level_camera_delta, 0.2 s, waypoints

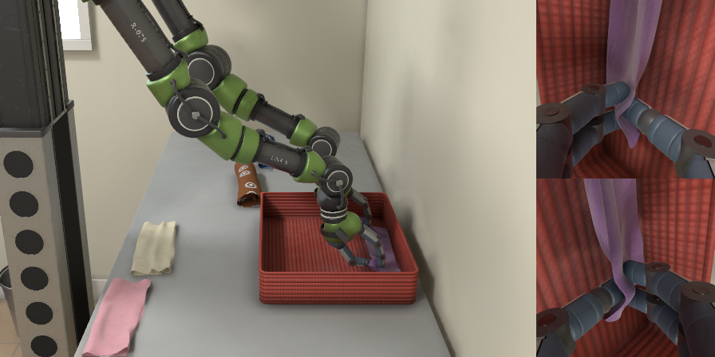R 247 740 1349, 71 71 -1, 71 -71 -1, 0, tips 0 -5 145, 12 5 147, -12 5 147. L 247 740 1561, 71 71 -1, -71 71 1, 0, tips 0 4 145, 12 -5 147, -12 -6 147. Base. Camera 1587, 0 37 93, 100 0 0

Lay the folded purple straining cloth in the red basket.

R490513499t500529482i500477487m500476486 L490514500t500472481i500524487m500523487 B500500500
